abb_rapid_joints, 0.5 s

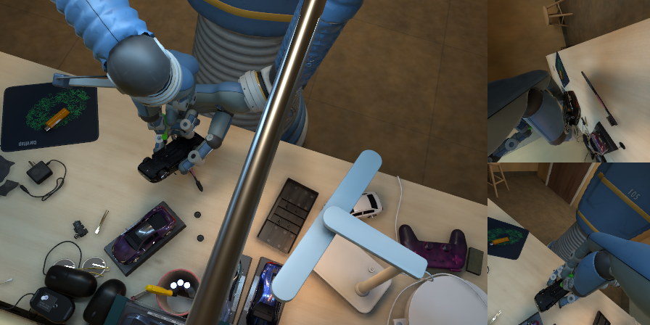R joints 105 6 60 75 -46 -86 -134, 597 -28 226, 16 3 -99, -97 -16 -16, 0, tips 27 63 197, 42 86 199, 11 89 199, -19 69 90. L joints 108 -5 10 117 -43 66 -97, 606 -6 100, 88 -26 -40, 35 92 16, 32, tips 26 -37 198, 27 -117 199, 11 -72 101, -19 -69 90. Torso joints 325. Camera 1005 231 993, -44 -8 -90, -31 95 6
T_ROB_R: MoveAbsJ [105.3,6.4,60.2,75.2,-45.5,-86.2,-133.9], vmax, fine, tool0;
T_ROB_R: g_MoveTo 0.0;
T_ROB_R: Set_thumb [27.3,63.2,197.2];
T_ROB_R: Set_index [42.2,85.9,199.3];
T_ROB_R: Set_middle [10.7,89.0,199.2];
T_ROB_R: Set_ring [-19.2,69.0,90.3];
T_ROB_L: MoveAbsJ [107.5,-4.7,10.4,117.2,-43.2,66.2,-97.4], vmax, fine, tool0;
T_ROB_L: g_MoveTo 32.1;
T_ROB_L: Set_thumb [26.3,-36.8,197.8];
T_ROB_L: Set_index [26.8,-117.2,199.3];
T_ROB_L: Set_middle [10.8,-72.4,101.2];
T_ROB_L: Set_ring [-18.6,-68.6,90.0];
Set_torso [325.1];

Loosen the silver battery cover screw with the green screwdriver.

T_ROB_R: MoveAbsJ [104.5,17.9,61.9,80.8,-36.6,-71.0,-111.2], vmax, fine, tool0;
T_ROB_R: Set_thumb [27.8,73.4,194.0];
T_ROB_R: Set_index [40.8,80.7,197.4];
T_ROB_R: Set_middle [10.3,84.4,197.4];
T_ROB_R: Set_ring [-19.3,69.1,90.3];
T_ROB_L: MoveAbsJ [107.5,-4.7,10.3,117.3,-43.2,66.2,-97.4], vmax, fine, tool0;
T_ROB_L: g_MoveTo 17.0;
T_ROB_L: Set_thumb [26.8,-63.8,191.7];
T_ROB_L: Set_index [29.9,-89.4,193.4];
T_ROB_L: Set_middle [10.8,-72.5,101.2];
T_ROB_L: Set_ring [-18.5,-68.3,90.1];
